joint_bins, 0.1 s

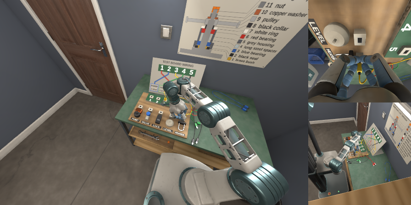R joints 64 -108 66 38 -81 107 171, 424 134 66, 0 -40 -92, 72 -64 28, 12, tips 0 -10 158, 13 0 158, 0 21 158, -22 0 158. Torso joints 560. Base. Head 20 52. Camera 11 188 705, 58 21 -79, 33 -94 0

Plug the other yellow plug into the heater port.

128 128 128 127 128 128 128 47 128 125 128 130 128 128 128 131 128 125 128 128 128 128 128 128 128 128
